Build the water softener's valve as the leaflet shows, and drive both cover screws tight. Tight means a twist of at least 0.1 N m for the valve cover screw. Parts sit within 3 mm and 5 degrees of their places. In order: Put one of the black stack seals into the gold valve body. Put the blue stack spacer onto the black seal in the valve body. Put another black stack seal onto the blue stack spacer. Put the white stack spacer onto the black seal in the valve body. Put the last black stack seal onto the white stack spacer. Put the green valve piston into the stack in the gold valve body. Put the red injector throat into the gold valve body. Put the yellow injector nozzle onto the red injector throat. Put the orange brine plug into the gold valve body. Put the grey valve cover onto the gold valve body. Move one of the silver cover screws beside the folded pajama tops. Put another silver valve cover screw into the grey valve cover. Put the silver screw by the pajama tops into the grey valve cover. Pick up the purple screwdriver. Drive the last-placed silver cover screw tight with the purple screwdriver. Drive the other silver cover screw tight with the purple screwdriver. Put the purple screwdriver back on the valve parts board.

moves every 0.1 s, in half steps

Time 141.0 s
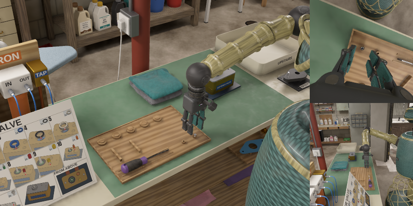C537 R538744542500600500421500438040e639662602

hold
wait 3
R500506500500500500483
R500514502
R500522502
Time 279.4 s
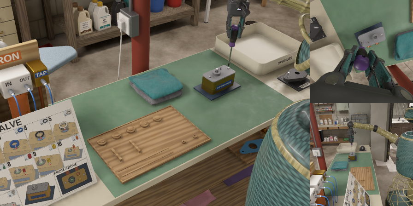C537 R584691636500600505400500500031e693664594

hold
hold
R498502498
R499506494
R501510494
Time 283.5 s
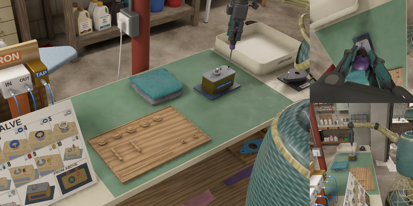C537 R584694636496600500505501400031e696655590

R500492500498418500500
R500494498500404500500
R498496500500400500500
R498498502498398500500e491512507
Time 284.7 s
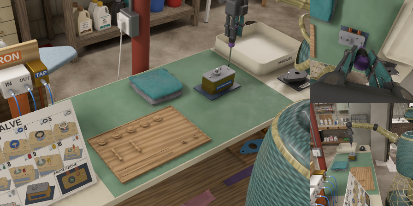C537 R583692637502600497573501568031e691658593

R498496498498394498500
R500498498498396498500
R498496498500396500500
R498496496500394500500e502510502
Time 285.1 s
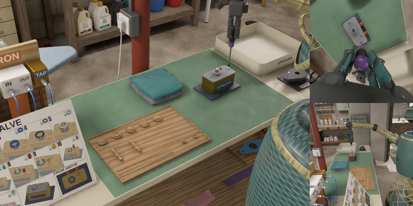C537 R583691637504600500505500600031e690660594

R498496496498394500500
R500498498498394500500
R500496498498396500500
R500496496500396500500e506512501
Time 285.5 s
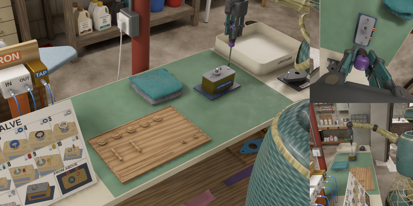C537 R583691636503600502433501574031e691661594

R500496496500396500500
R502498498500394500500
R502498498498394500500
R500498498500422500500
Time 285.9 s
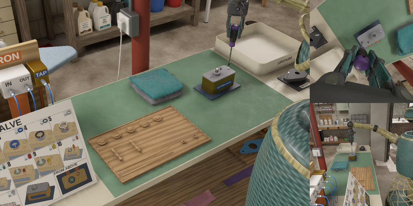C537 R584691636501600504400500507031e693663594

R500498500500464500500
hold
hold
hold
R498506496
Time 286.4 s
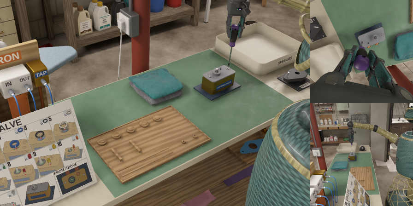C537 R584691636500600504400500499031e693664594

R498512496e502512502
R500514498
R500510498
R500510498
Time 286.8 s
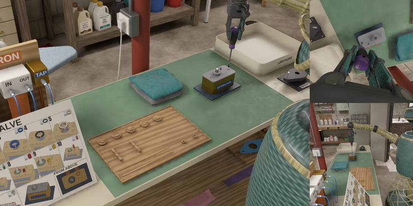C537 R584693636500600504400500499031e694665594

R498510498
R498510500500512498500
R498512500500530500500
R500514500500562500500
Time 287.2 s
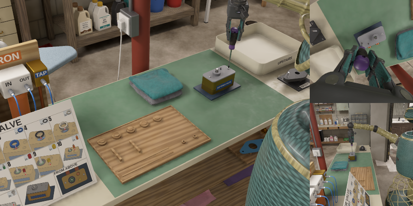C537 R584694636501600504400500509031e693665594

R500514500500588500500
R498514500500602500500
R498514500500606500500e496500502
R500514502500606500500e494502503
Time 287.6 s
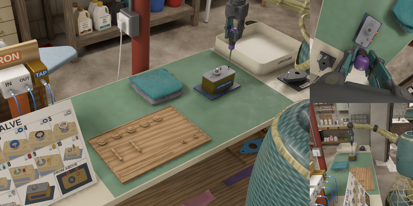C537 R584694635503600503430500571031e692663594

R500514502500606500500e496500502
R500514502500604500500
R500514502500604500500
R500514502500604500500
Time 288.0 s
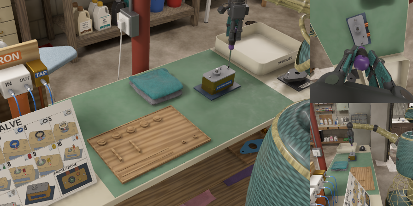C537 R584694636503600500499500600031e692662594

R500514502500606498500
R500514502500604498500e500502500
R502514502500604500500
R502514502500606500500
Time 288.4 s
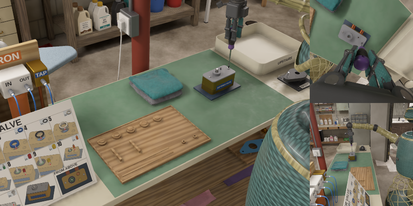C537 R584694636503600498561500579031e692661593

R502514502500606500500
R500514502498604498500
R502514500498604498500
R502514500500606500500e510504497
